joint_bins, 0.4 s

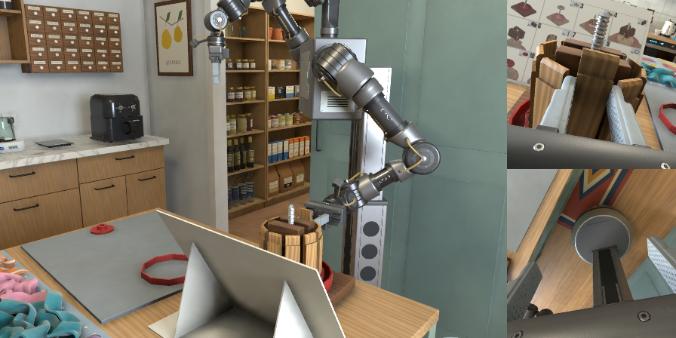R joints 148 -6 -132 100 -31 50 -159, 447 -8 522, 0 0 -100, 0 -100 0, 110. L joints -47 14 -5 113 65 6 26, 180 539 166, 62 78 0, 78 -62 0, 33. Torso joints 908. Base. Camera 340 1630 563, -2 -97 -22, -100 2 0

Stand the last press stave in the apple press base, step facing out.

128 128 128 128 128 128 128 255 131 126 128 120 127 131 132 0 128 128 128 128
